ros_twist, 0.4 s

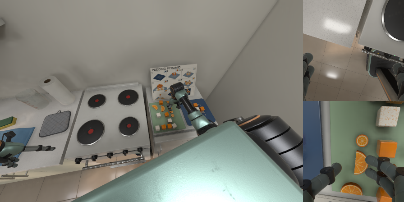R 454 -383 83, -2 -10 -99, 14 98 -10, 38, tips 0 -28 146, 12 27 147, -12 27 146. L 420 457 244, 0 0 -100, 0 -100 0, 126, tips 0 75 145, 12 -74 147, -12 -74 147. Base. Head -24 54. Camera 120 -29 790, 54 -24 -81, -41 -91 0

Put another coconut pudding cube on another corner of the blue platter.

right_twist: {linear: {x: 0.029, y: 0.242, z: -0.014}, angular: {x: 0.17, y: -0.04, z: 0.18}}
right_gripper: {position: 0.039}
right_thumb: {thumb_x: 0.000, thumb_y: 0.000, thumb_z: 0.000}
right_index: {index_x: 0.000, index_y: 0.000, index_z: 0.000}
right_middle: {middle_x: 0.000, middle_y: 0.000, middle_z: 0.000}
left_twist: {linear: {x: 0.000, y: 0.001, z: 0.000}, angular: {x: 0.00, y: 0.00, z: 0.00}}
left_gripper: {position: 0.126}
left_thumb: {thumb_x: 0.000, thumb_y: 0.000, thumb_z: 0.000}
left_index: {index_x: 0.000, index_y: 0.000, index_z: 0.000}
left_middle: {middle_x: 0.000, middle_y: 0.000, middle_z: 0.000}
cmd_vel: {linear: {x: 0.000, y: 0.000}, angular: {z: 0.000}}
head: {pan: 0.00, tilt: 0.00}
